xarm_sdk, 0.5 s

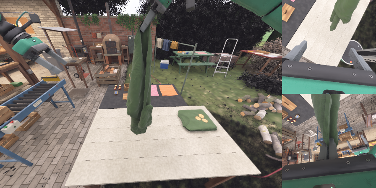R 608 -33 878, 23 56 -79, -93 37 -1, 3. L 573 341 738, 20 -54 -82, -94 -35 1, 110. Base. Head -2 36. Camera 144 -2 887, 81 -3 -59, -4 -100 0
right.set_servo_cartesian([608.3, -32.7, 877.6, -179.6, 37.4, -111.2])
right.set_gripper_position(21)
left.set_servo_cartesian([572.8, 341.3, 738.4, 179.6, -34.8, -69.3])
left.set_gripper_position(847)
base.move(0.0, 0.0, 0.0)
head.move(-2.3, 36.1)

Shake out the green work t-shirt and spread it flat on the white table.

right.set_servo_cartesian([608.4, -32.4, 918.2, -179.7, 37.4, -111.3])
right.set_gripper_position(0)
left.set_servo_cartesian([573.8, 341.5, 779.1, 179.6, -34.8, -69.2])
left.set_gripper_position(850)
base.move(-0.1, -0.1, 0.0)
